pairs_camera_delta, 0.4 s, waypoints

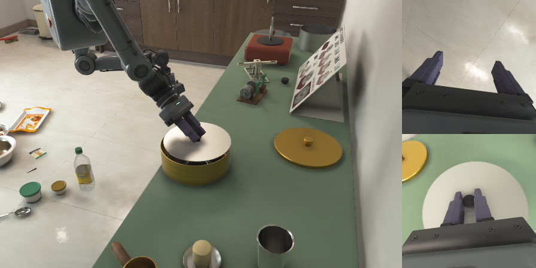R -11 2 1005, 66 75 -1, -55 47 -69, 23. L -168 -188 1727, 12 88 46, -99 13 1, 94. Base. Camera 1352, 0 -83 -56

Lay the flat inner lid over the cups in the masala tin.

R: position x=-8 y=+2 z=+7 rotation rx=+0.0 ry=+0.2 rz=+0.0 grip=-23 | L: position x=+1 y=+0 z=+0 | base forward=+0 left=+0 turn_left=+0.0
